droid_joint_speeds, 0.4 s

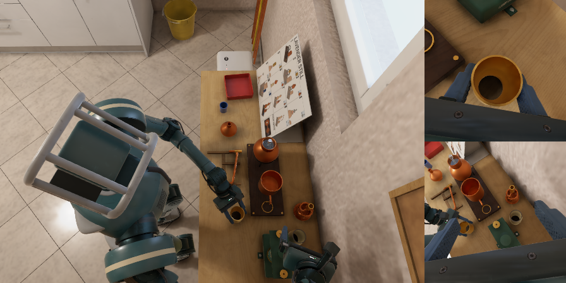R joints 60 61 -23 103 -83 91 -16, 487 -289 407, 41 53 -74, 78 -62 0, 110. L joints 27 13 -64 100 -146 55 -6, 375 -125 46, 23 -67 -71, -95 -33 0, 57. Torso joints 454. Base. Camera 225 -287 1233, 11 39 -91, 96 -29 -1

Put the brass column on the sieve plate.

[0.00, 0.00, 0.00, 0.00, 0.00, 0.00, 0.00, 0.00, 0.09, 0.05, 0.18, 0.40, -0.08, 0.41, 0.34, 0.57, 0.000, 0.000, 0.000, 0.000]
